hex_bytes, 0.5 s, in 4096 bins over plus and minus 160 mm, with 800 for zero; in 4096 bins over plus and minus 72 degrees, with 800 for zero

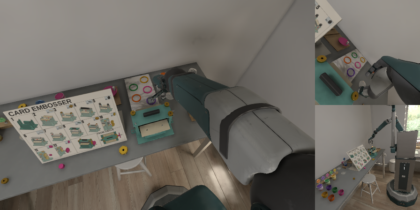R 13 537 394, 7 100 2, -36 0 93, 21, tips 15 21 124, 15 72 125, 6 44 74. Base. Head 64 58. Camera 1618, 0 85 53, 100 0 0

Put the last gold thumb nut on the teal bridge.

9C2C3B4DE8028407EBC6A800800800800800800800800800800800800800800
